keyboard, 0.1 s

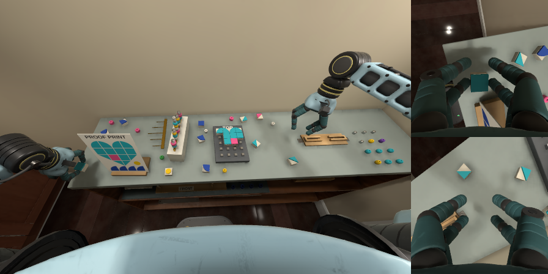R 370 429 334, -12 97 -22, -87 0 49, 36, tips 19 -26 131, 19 26 131, -19 26 131, -19 -26 131. L -478 483 200, -30 92 25, 16 -21 96, 23, tips 19 20 131, 19 -19 131, -19 -22 132, -19 22 132. Base. Head -3 56. Camera 568, 0 83 56, 100 0 0

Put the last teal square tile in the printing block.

L> d3 r27 w1 e1 z2
